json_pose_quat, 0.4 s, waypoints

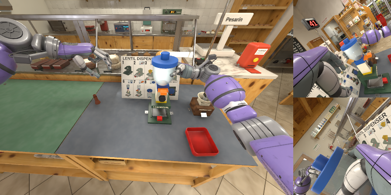R 591 -78 301, -52 85 6, 85 52 -2, 96, tips 15 -10 124, 21 107 124, 3 101 126, -13 101 122. L 544 175 320, 19 -43 -88, -36 80 -47, 43, tips 15 -18 124, 24 -76 126, 7 -76 125, -10 -41 66. Base. Head 0 41. Camera 178 0 497, 75 0 -66, 0 -100 0
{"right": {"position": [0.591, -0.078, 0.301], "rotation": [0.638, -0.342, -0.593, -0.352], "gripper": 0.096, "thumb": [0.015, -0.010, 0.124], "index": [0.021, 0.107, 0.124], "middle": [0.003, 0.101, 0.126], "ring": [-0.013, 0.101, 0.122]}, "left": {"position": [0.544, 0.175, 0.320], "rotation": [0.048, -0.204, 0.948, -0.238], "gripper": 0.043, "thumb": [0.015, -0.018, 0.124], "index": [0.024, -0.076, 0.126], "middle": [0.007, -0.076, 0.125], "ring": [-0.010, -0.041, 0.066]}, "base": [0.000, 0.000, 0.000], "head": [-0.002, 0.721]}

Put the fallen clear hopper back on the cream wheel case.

{"right": {"position": [0.589, -0.080, 0.300], "rotation": [0.638, -0.338, -0.594, -0.355], "gripper": 0.082, "thumb": [0.015, 0.013, 0.127], "index": [0.020, 0.096, 0.127], "middle": [0.004, 0.093, 0.126], "ring": [-0.012, 0.094, 0.123]}, "left": {"position": [0.543, 0.175, 0.320], "gripper": 0.044, "thumb": [0.015, -0.017, 0.124], "ring": [-0.010, -0.041, 0.065]}}
